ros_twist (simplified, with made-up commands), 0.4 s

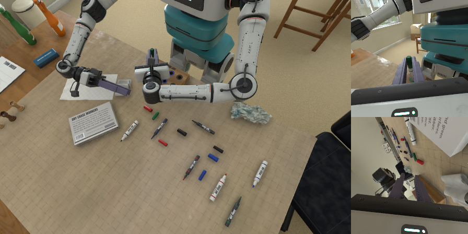R 511 -23 963, -33 91 -27, -45 -40 -80, 32. L 307 -41 1001, -71 -66 -24, -68 73 0, 16. Camera 698 436 1598, -31 -31 -90, -61 79 -7

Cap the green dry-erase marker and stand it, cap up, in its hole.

right_twist: {linear: {x: 0.000, y: 0.000, z: 0.000}, angular: {x: 0.00, y: 0.00, z: 0.00}}
right_gripper: {position: 0.032}
left_twist: {linear: {x: 0.000, y: 0.001, z: -0.019}, angular: {x: 0.00, y: 0.00, z: 0.00}}
left_gripper: {position: 0.000}
